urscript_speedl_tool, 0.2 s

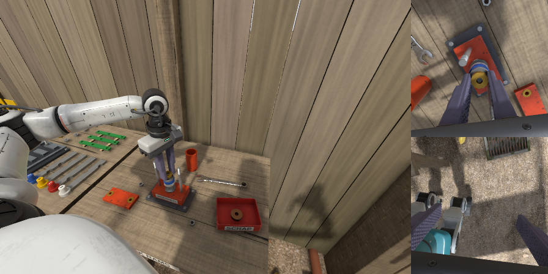R 354 185 -83, 0 100 0, 77 0 -64, 128. L -131 424 405, 0 100 0, -60 0 -80, 27. Base. Camera 547, 0 56 83, 100 0 0

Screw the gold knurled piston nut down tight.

speedl(in_tool([0.000, 0.000, 0.000, 0.00, 0.00, 0.00]), a=5) # right
rq_move(0) # right
speedl(in_tool([0.000, 0.000, 0.000, 0.00, -0.01, 2.23]), a=5) # left
rq_move(255) # left
set_base([0.000, 0.000, 0.00])
